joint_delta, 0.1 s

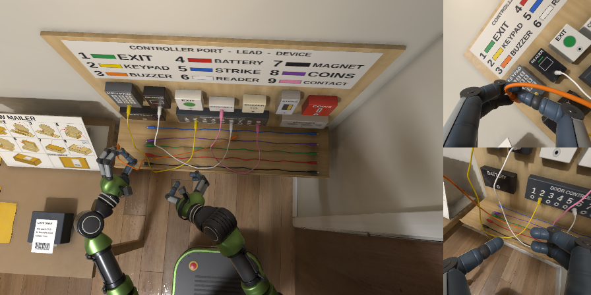R joints -34 -1 114 31 -64 73, 523 110 199, 77 28 -58, 43 -89 14, 39, tips 0 -29 130, 12 27 131, -12 27 131. L joints 26 -9 118 62 -64 -27, 588 291 329, 94 -12 33, 20 -58 -79, 0, tips 0 8 127, 12 -2 129, -12 -11 131. Torso joints 691. Base. Camera 394 -37 1268, 22 3 -98, 5 -100 -2

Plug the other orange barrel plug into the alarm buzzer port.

R488503492496512508492t500505498i500496499m500496499 L497517505515575358500t500492496i500503499m500516489 B500500500
